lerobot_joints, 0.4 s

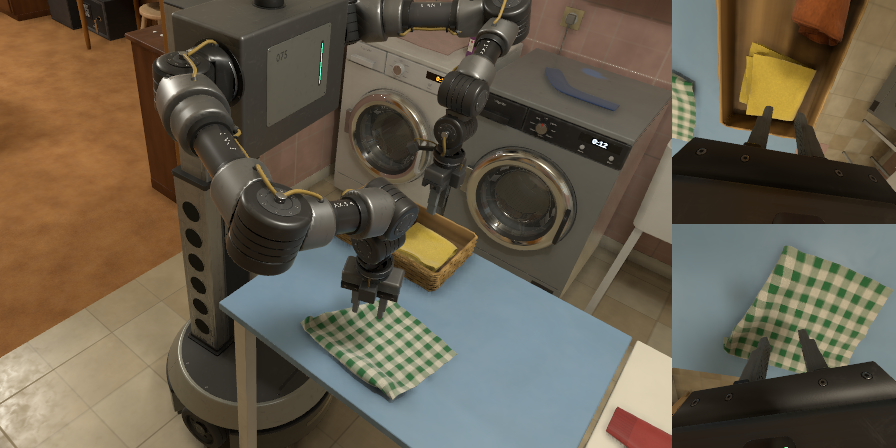R joints 85 32 -103 110 -71 -6 59, 462 -185 85, -3 12 -99, 96 29 1, 40. L joints 105 19 -120 118 -62 1 0, 442 149 144, 0 0 -100, 10 100 0, 31. Torso joints 776. Base. Camera 769 -894 903, -39 68 -62, 83 55 9
{"right_j1.pos": 84.9, "right_j2.pos": 32.2, "right_j3.pos": -102.6, "right_j4.pos": 109.8, "right_j5.pos": -70.7, "right_j6.pos": -6.2, "right_j7.pos": 59.5, "right_grip.pos": 37, "left_j1.pos": 104.7, "left_j2.pos": 18.5, "left_j3.pos": -119.6, "left_j4.pos": 117.9, "left_j5.pos": -62.0, "left_j6.pos": 1.5, "left_j7.pos": 0.3, "left_grip.pos": 28, "t1.pos": 775.6, "forward.pos": 0.0, "left.pos": 0.0, "turn_left.pos": 0.0}

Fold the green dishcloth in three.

{"right_j1.pos": 88.0, "right_j2.pos": 17.8, "right_j3.pos": -107.4, "right_j4.pos": 82.5, "right_j5.pos": -70.0, "right_j6.pos": 5.7, "right_j7.pos": 13.3, "right_grip.pos": 37, "left_j1.pos": 104.7, "left_j2.pos": 18.6, "left_j3.pos": -119.6, "left_j4.pos": 117.9, "left_j5.pos": -61.9, "left_j6.pos": 1.5, "left_j7.pos": 0.2, "left_grip.pos": 29, "t1.pos": 775.7, "forward.pos": 0.0, "left.pos": 0.0, "turn_left.pos": 0.0}
